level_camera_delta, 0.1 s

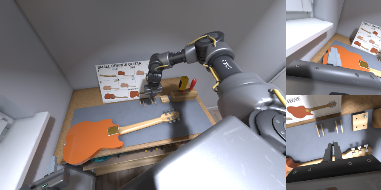R 61 615 519, -2 100 9, 98 0 21, 8. L -365 526 110, -45 26 85, 88 0 47, 0. Base. Camera 747, 0 75 66, 100 0 0

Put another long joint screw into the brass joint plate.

R446500454500497500492 L500500500 B500500500
